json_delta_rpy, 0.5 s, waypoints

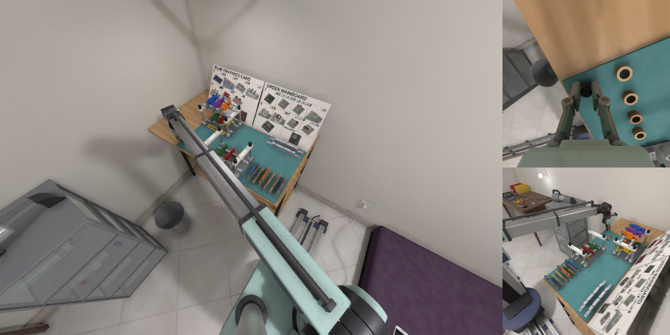R 404 1010 37, 5 15 -99, 94 -35 0, 19. Base. Camera 15 210 826, 47 32 -82, 56 -83 0

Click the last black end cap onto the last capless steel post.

{"arm": {"position": {"x": -6.8, "y": -113.8, "z": 106.3}, "rotation": {"roll": 0.2, "pitch": 0.1, "yaw": -35.8}, "grip": 0.17}, "base": {"forward": 0.1, "left": -0.2, "turn_left": 0.0}}
